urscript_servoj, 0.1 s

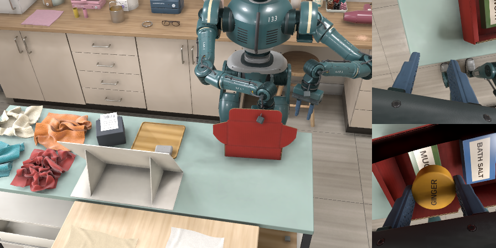R joints 71 -3 -73 66 65 -98 61, 489 63 92, -1 -1 -100, 4 -100 1, 54. L joints 52 54 -50 123 69 -98 34, 415 219 135, 18 -8 -98, -39 -92 0, 41. Torso joints 389. Base. Camera 1784 63 1273, -73 -19 -66, -19 98 -6
servoj([1.2339, -0.0462, -1.2660, 1.1494, 1.1359, -1.7171, 1.0729]) # right
rq_move(130) # right
servoj([0.9016, 0.9353, -0.8646, 2.1391, 1.1962, -1.7189, 0.5950]) # left
rq_move(161) # left
set_torso([0.389])
set_base([0.000, 0.000, 0.0000])

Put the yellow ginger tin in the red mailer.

servoj([1.1917, -0.0713, -1.2903, 1.0947, 1.0979, -1.6541, 1.0503]) # right
rq_move(153) # right
servoj([0.9013, 0.9359, -0.8639, 2.1403, 1.1968, -1.7184, 0.5954]) # left
